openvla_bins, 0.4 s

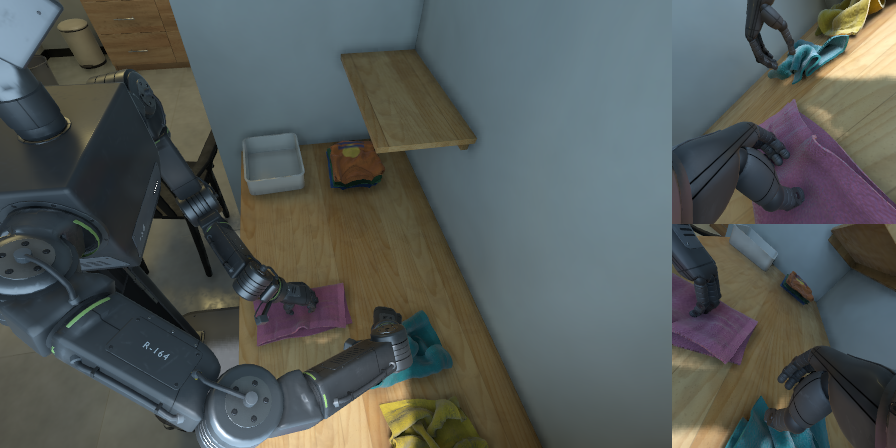R 101 261 806, -2 62 78, 15 -77 62, 34, tips 13 16 104, 18 63 105, 3 63 105, -10 63 102, -23 64 92. L -95 236 894, -1 62 78, -98 15 -14, 37, tips 12 -14 104, 17 -63 105, 3 -62 105, -11 -62 102, -23 -63 92. Base. Camera 864, 2 -62 -78

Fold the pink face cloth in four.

128 128 128 128 128 128 106 128 128 128 128 128 128 128 128 128 128 128 128 128 128 128 128 128 128 128 128 128 53 128 127 128 129 131 128 128 131 128 128 133 128 128 134 128 128 128 128
